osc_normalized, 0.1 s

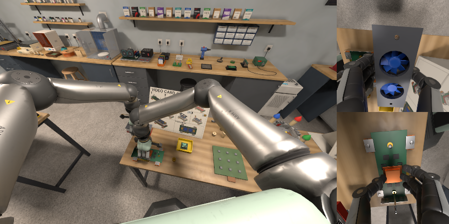R 451 60 45, -4 2 -100, -93 36 5, 29, tips 0 -23 146, 23 30 146, 0 24 149, -23 30 146. L 588 98 98, 0 1 -100, 93 -37 0, 52, tips 0 36 145, 23 -34 147, 0 -34 147, -23 -34 147. Base. Head -10 46. Camera 136 -13 709, 68 -12 -72, -17 -98 0

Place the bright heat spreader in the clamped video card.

[0.000, 0.000, -0.008, -0.001, 0.001, -0.007, 0.77, 0.000, 0.000, 0.000, 0.000, 0.000, 0.000, 0.000, 0.000, 0.000, 0.000, 0.000, 0.000, 0.000, 0.000, 0.000, 0.000, 0.000, 0.000, 0.41, 0.000, 0.000, 0.000, 0.000, 0.000, 0.000, 0.000, 0.000, 0.000, 0.000, 0.000, 0.000, 0.000, 0.000, 0.000, 0.000, 0.000]
